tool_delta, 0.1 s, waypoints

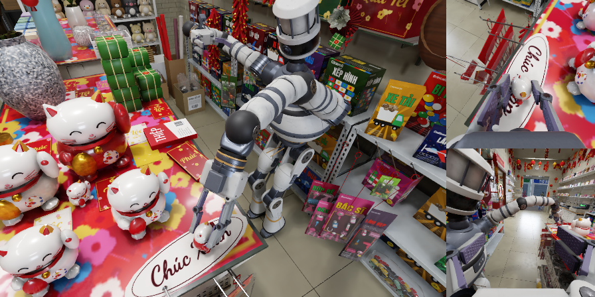R -19 289 945, 55 7 -83, -83 -6 -55, 120. L -32 453 262, -32 80 -51, -84 0 53, 40. Camera 504, 1 65 76, 100 -1 0

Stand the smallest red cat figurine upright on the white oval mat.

R500500500 L500501499499500500530
